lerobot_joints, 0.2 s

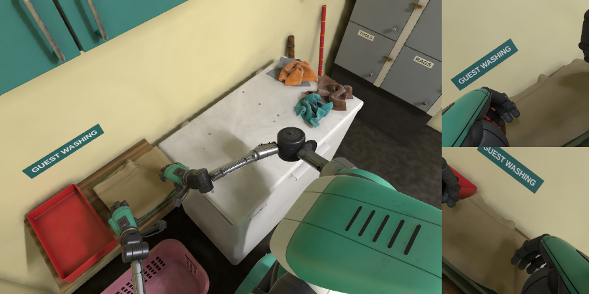R joints 78 22 -82 94 24 -70 77, 599 32 942, 27 10 -96, 96 4 27, 48, tips 15 16 124, 21 78 125, 4 78 125, -13 79 121, -28 81 109. L joints 45 54 -45 102 34 -35 39, 630 210 938, 43 -19 -88, -87 17 -46, 49, tips 15 -15 124, 21 -78 125, 4 -79 125, -12 -79 122, -28 -81 109. Torso joints 260. Base. Camera 105 254 1906, 39 -41 -83, -76 -65 -4
{"right_j1.pos": 77.8, "right_j2.pos": 22.5, "right_j3.pos": -81.6, "right_j4.pos": 94.3, "right_j5.pos": 24.0, "right_j6.pos": -70.1, "right_j7.pos": 76.9, "right_grip.pos": 50, "right_thumb_x.pos": 14.9, "right_thumb_y.pos": 15.8, "right_thumb_z.pos": 124.5, "right_index_x.pos": 21.0, "right_index_y.pos": 78.2, "right_index_z.pos": 125.3, "right_middle_x.pos": 3.8, "right_middle_y.pos": 78.4, "right_middle_z.pos": 125.4, "right_ring_x.pos": -13.0, "right_ring_y.pos": 78.6, "right_ring_z.pos": 121.3, "right_little_x.pos": -27.9, "right_little_y.pos": 80.7, "right_little_z.pos": 109.1, "left_j1.pos": 44.5, "left_j2.pos": 54.1, "left_j3.pos": -44.6, "left_j4.pos": 101.7, "left_j5.pos": 33.7, "left_j6.pos": -35.0, "left_j7.pos": 38.5, "left_grip.pos": 51, "left_thumb_x.pos": 15.1, "left_thumb_y.pos": -15.0, "left_thumb_z.pos": 123.9, "left_index_x.pos": 21.2, "left_index_y.pos": -78.4, "left_index_z.pos": 125.1, "left_middle_x.pos": 4.1, "left_middle_y.pos": -78.8, "left_middle_z.pos": 125.4, "left_ring_x.pos": -12.3, "left_ring_y.pos": -79.0, "left_ring_z.pos": 121.6, "left_little_x.pos": -27.5, "left_little_y.pos": -81.4, "left_little_z.pos": 108.9, "t1.pos": 259.7, "forward.pos": 0.0, "left.pos": 0.0, "turn_left.pos": 0.0}

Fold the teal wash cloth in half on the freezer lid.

{"right_j1.pos": 78.9, "right_j2.pos": 24.1, "right_j3.pos": -79.9, "right_j4.pos": 96.9, "right_j5.pos": 27.5, "right_j6.pos": -72.6, "right_j7.pos": 75.1, "right_grip.pos": 54, "right_thumb_x.pos": 15.0, "right_thumb_y.pos": 13.5, "right_thumb_z.pos": 124.5, "right_index_x.pos": 21.0, "right_index_y.pos": 80.5, "right_index_z.pos": 125.3, "right_middle_x.pos": 3.8, "right_middle_y.pos": 80.6, "right_middle_z.pos": 125.4, "right_ring_x.pos": -13.0, "right_ring_y.pos": 80.9, "right_ring_z.pos": 121.3, "right_little_x.pos": -27.9, "right_little_y.pos": 83.1, "right_little_z.pos": 109.1, "left_j1.pos": 45.3, "left_j2.pos": 56.5, "left_j3.pos": -44.2, "left_j4.pos": 105.4, "left_j5.pos": 36.6, "left_j6.pos": -38.2, "left_j7.pos": 38.5, "left_grip.pos": 54, "left_thumb_x.pos": 15.2, "left_thumb_y.pos": -14.4, "left_thumb_z.pos": 123.9, "left_index_x.pos": 21.2, "left_index_y.pos": -80.2, "left_index_z.pos": 125.1, "left_middle_x.pos": 4.1, "left_middle_y.pos": -80.6, "left_middle_z.pos": 125.4, "left_ring_x.pos": -12.3, "left_ring_y.pos": -80.9, "left_ring_z.pos": 121.6, "left_little_x.pos": -27.5, "left_little_y.pos": -82.9, "left_little_z.pos": 109.2, "t1.pos": 259.7, "forward.pos": 0.0, "left.pos": 0.0, "turn_left.pos": 0.0}
